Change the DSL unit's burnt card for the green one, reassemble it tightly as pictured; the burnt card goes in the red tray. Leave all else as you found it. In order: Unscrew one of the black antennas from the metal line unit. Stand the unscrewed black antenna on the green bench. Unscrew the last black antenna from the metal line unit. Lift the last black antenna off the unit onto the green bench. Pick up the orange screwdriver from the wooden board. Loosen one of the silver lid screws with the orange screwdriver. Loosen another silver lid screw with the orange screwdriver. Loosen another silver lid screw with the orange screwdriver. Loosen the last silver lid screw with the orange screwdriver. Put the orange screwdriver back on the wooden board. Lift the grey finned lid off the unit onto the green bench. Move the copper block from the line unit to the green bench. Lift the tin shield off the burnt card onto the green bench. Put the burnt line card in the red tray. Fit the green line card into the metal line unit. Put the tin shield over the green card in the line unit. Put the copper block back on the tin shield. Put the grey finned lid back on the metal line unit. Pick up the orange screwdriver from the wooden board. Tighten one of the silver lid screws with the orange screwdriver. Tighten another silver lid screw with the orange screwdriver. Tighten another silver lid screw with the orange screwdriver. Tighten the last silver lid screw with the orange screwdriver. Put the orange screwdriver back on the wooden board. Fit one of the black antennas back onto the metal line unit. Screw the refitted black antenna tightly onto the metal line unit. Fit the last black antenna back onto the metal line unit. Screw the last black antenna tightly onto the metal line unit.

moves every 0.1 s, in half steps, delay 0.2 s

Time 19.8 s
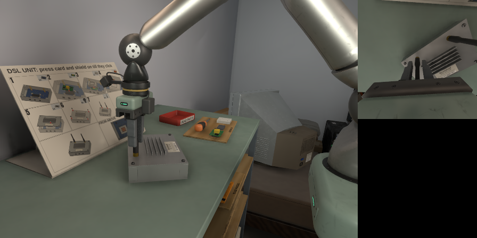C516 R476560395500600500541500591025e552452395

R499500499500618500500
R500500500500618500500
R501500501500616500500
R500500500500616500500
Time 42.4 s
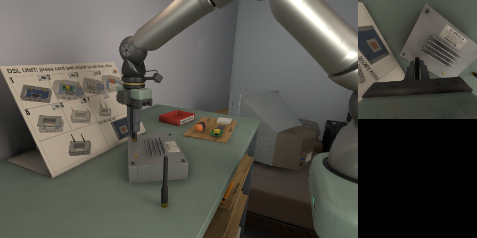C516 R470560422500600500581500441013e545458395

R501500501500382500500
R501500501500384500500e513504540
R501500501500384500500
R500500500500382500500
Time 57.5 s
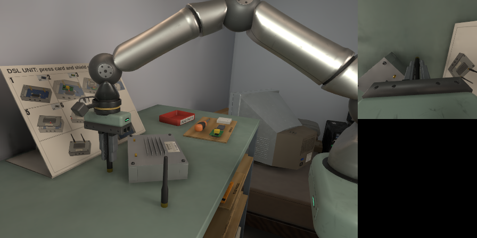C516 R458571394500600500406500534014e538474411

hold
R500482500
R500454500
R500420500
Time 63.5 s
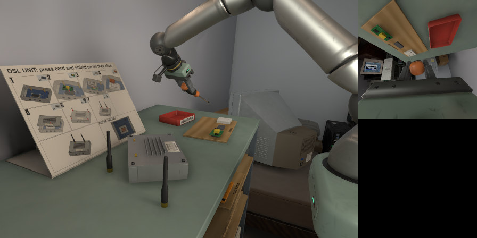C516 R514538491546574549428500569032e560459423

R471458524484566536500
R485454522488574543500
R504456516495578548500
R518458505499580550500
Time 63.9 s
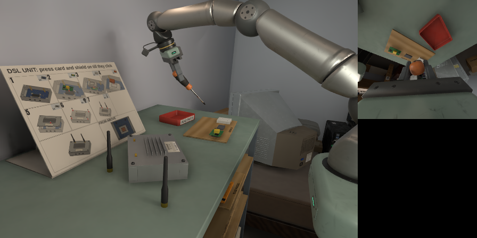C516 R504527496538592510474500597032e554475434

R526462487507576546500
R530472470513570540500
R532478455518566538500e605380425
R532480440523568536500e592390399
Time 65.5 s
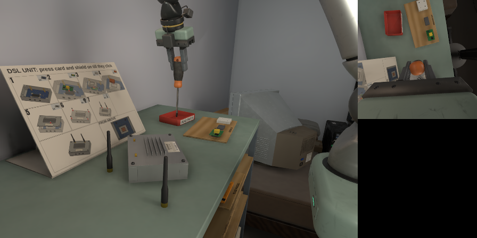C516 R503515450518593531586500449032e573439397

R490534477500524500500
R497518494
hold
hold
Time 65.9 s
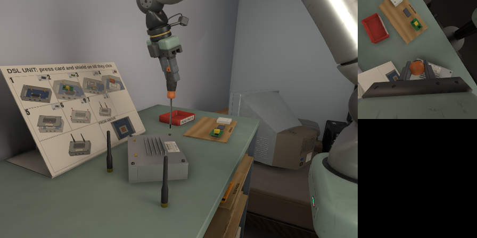C516 R498523440529593521559500420032e563444397

hold
R499514501500500500509
R497526500e495506510
R499526499
R500518500
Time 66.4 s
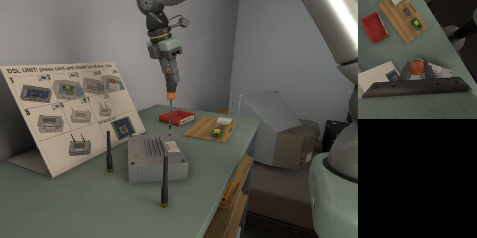C516 R498523440529593521560500420032e563444397

R500510500497500506500
R500508500491500511500
R499508499488500516500
R499508499485500519500
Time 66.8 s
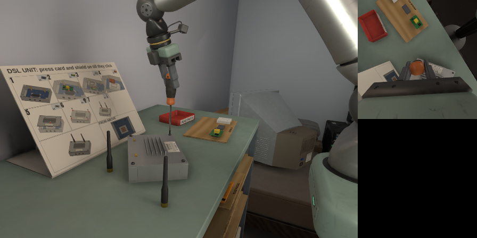C516 R497528440527594521560500420033e563445399

R499508499482500522500
R497506500483500523500
R499504499485500522500
R497504497487500518500
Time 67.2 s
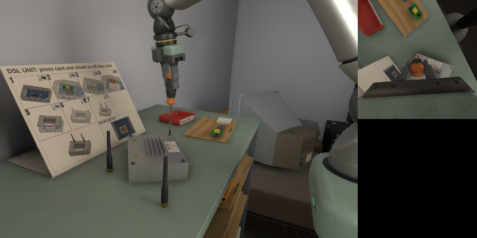C516 R497528439514598511560500420032e568442400

R497502500491500514500
R497502500494500508509
hold
hold
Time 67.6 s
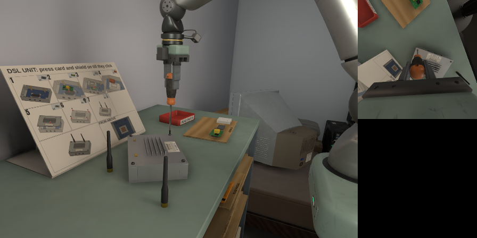C516 R497529439501600501560500420032e573440402

hold
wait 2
R500502500499500501490
hold
R500504500500500500500
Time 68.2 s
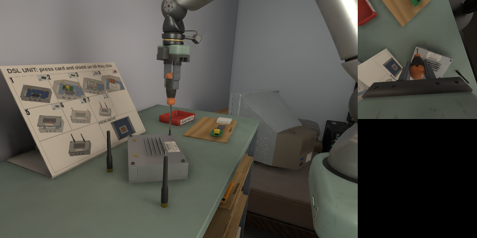C516 R497529439500600500560500420032e574440402

R499506499501492499500
R499506499501450499500
R500506500500406500500
R501506501500386500500
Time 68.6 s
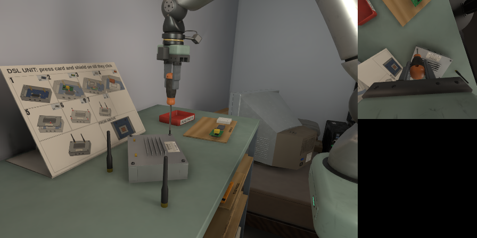C516 R497529439500600500561500421031e574440402

R501506501500382500500
R500506500500382500500e510504526
R500506500500390500500
R501506501500430500500
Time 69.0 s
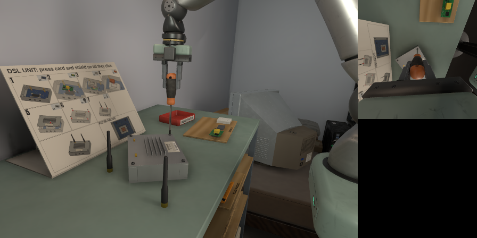C516 R497529439500600500599500488031e575440405

hold
R499504501500496500500
hold
R500504500500492500500
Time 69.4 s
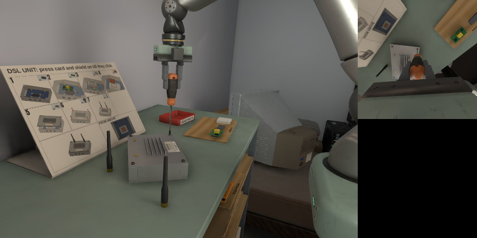C516 R497529439500600500592500540031e577441409

R500504500500452500500
R500504500500408500500
R500504500500386500500
R500504500500382500500e513508529
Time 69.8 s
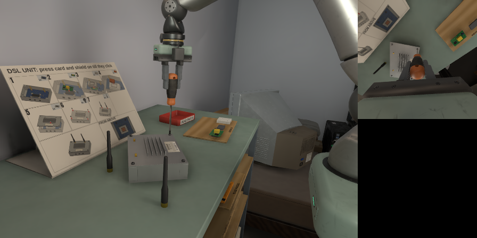C516 R497529439500600500588500547031e577441409

R501504501500382500500
R500504503500384500500
R501504501500384500500
R499504501500382500500
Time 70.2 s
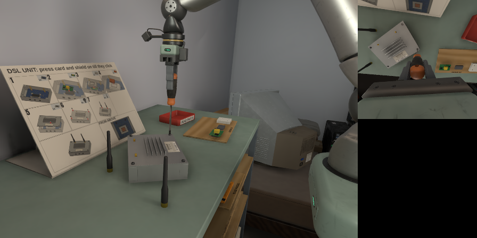C516 R497529439500600500513500599031e579442415

R499504501500382500500e511516536
R499504501500382500500
R501504501499384501500
R501504501500384500500
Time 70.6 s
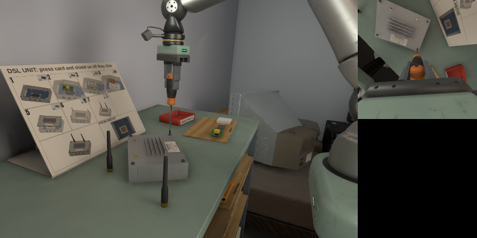C516 R497529439500600500431500573031e581445421

R500502500500384500500
R499498501499396499500e510522540
R500490503500466500500
R501484501500544500500
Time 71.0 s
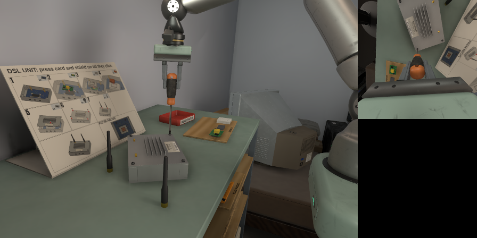C516 R497529439500600501400500504031e584448427

R501486499500590500500
R500496500500608500500
R500500500500616500500
R499500499500618500500e491488470
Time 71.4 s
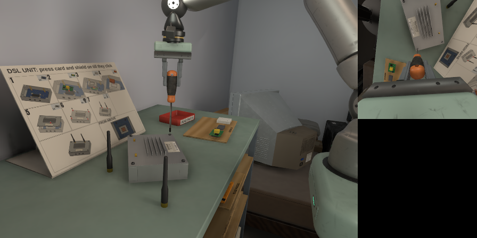C516 R497527439500600500400500508031e584447426

R500498500500616500500
R500498500500616500500
R499500499500616500500
R500500500500618500500
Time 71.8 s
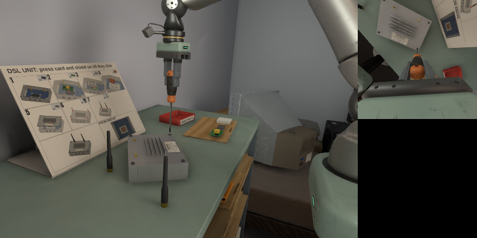C516 R497527439500600500444500583031e582444419

R501500501500618500500
R500500500500616500500e491494481
R499500499500616500500
R500500500500618500500
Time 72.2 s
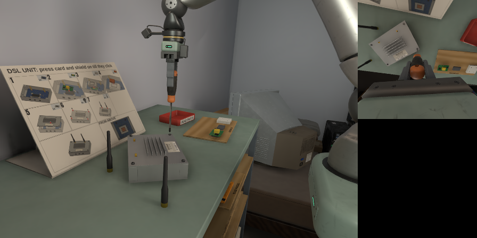C516 R497527439500600500530500595031e579441412

R501500499500618500500
R500500500500618500500
R500500500500618500500
R497500500500616500500e493500487
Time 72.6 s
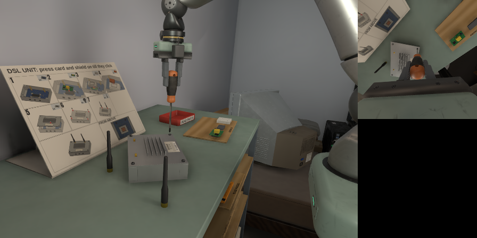C516 R497527439500600500593500537031e577440408

R499500501500616500500
R500500500500618500500
R500500500500618500500
R500500500500610500500
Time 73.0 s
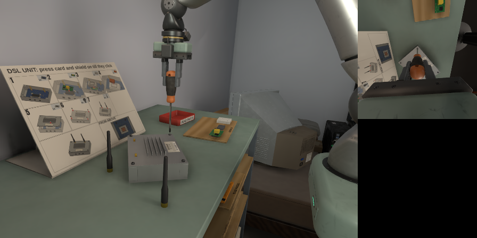C516 R497527439500600500587500450031e575440404

R499498501501568501500
R500498500
R501500501500504500500
R500500500
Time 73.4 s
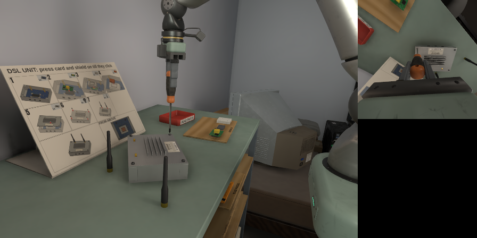C516 R496527439500600500530500405031e573440400

hold
R500502500
R500510500
R501516499
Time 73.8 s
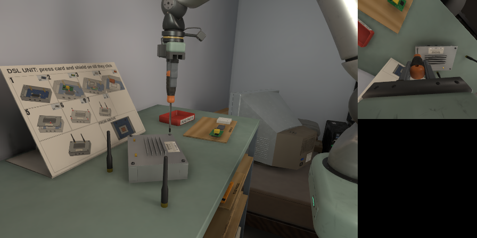C516 R497527439500600500528500404031e573440400

R501512499
hold
hold
R500504500500452500500
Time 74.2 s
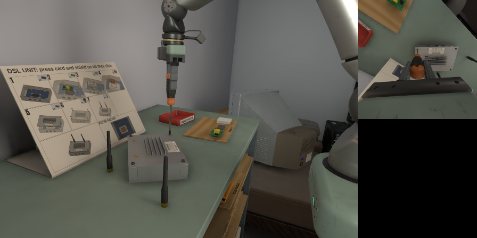C516 R497529439500600500528500404031e573440401

R500506500500402500500
R500506500500386500500e509504524
R500506500500386500500
R500506500500386500500
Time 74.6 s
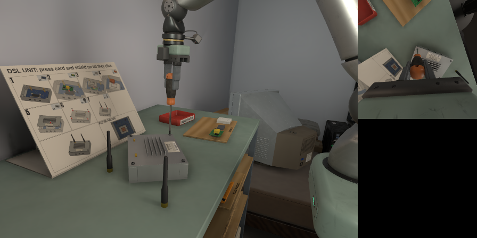C516 R497529439500600500569500427031e574440402

R500506500500384500500
R500506500500384500500
R501506501500384500500
R501506501500384500500e510506529
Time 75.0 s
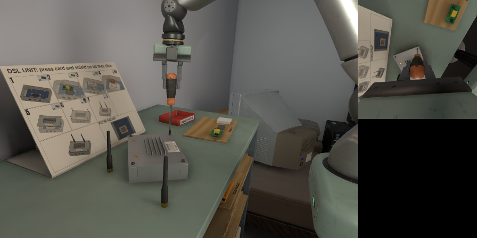C516 R497529439500600500600500505031e576440406

R501506501500384500500
R500506503500386500500
R500506503500384500500
R500506503500384500500
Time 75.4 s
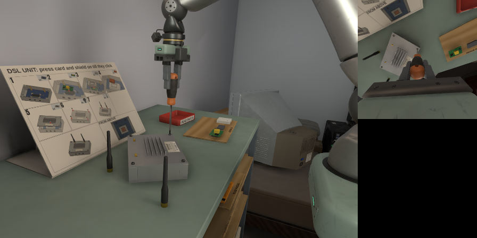C516 R497529439500600500560500580031e578441411

R501506501500386500500e512510530
R500506500500384500500
R500506503500384500500
R500506503500384500500
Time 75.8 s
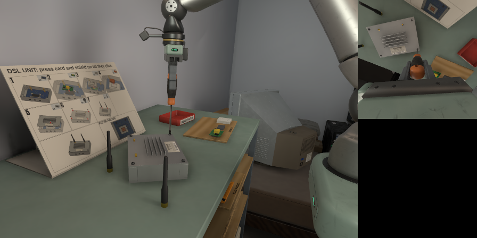C516 R497529439500600500477500597031e580443417

R500506503500384500500e513516537
R499506501500386500500
R499506501500386500500
R500504500500384500500
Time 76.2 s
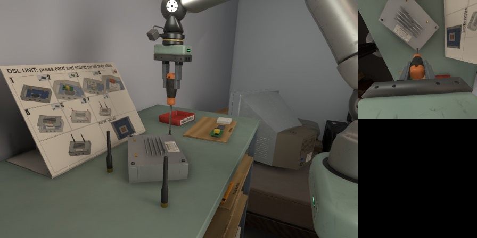C516 R497529439500600500411500545031e582446423

R501500501499398501500
R501492501499466501500e508508514
R501484501500542500500e500492489
R500488500500590500500e494480470
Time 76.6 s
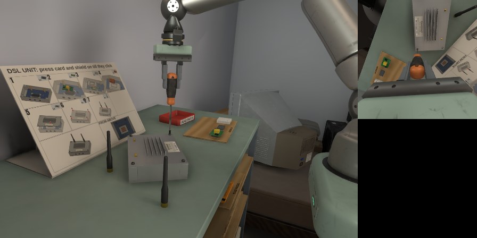C516 R497529439500600500404500473031e584449430

R499496499500610500500e492478464
R500500500500616500500
R500498500500616500500
R501498499500616500500
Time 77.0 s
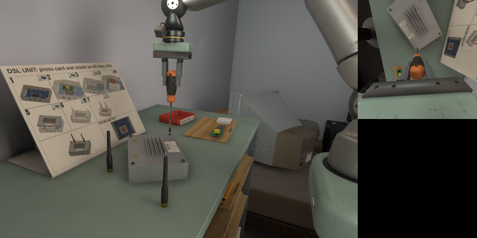C516 R497527439500600500408500540031e583446425

R501500499501616499500
R500500500501618499500e491492476
R500500500500618500500
R500500500499616501500
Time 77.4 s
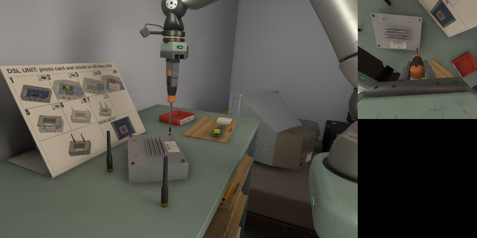C516 R497527439500600500474500597031e581443417

R499500499500616500500
R500500500500618500500
R500500500500618500500
R500500500500618500500
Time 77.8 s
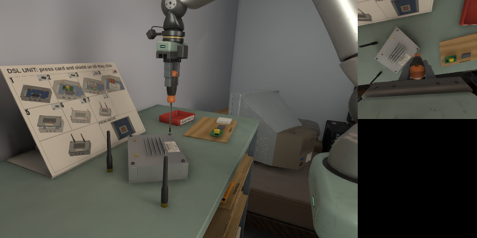C516 R497527439500600500559500581031e579441412

R499500499500618500500e494496484
R499500499500616500500
R500500500500616500500
R500500500500618500500
